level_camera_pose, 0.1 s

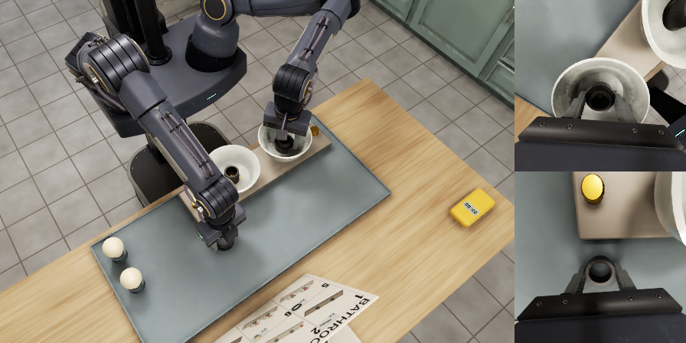R -71 978 393, 0 100 0, 77 0 64, 50. L 84 923 647, 0 100 0, -95 0 30, 51. Base. Camera 1006, 1 86 51, 100 -1 0
R482745348500600500577500564050 L521731412500600500405500530051 B500500500

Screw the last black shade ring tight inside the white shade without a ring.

R482745348500600500577500564045 L521731412499600500405499531066
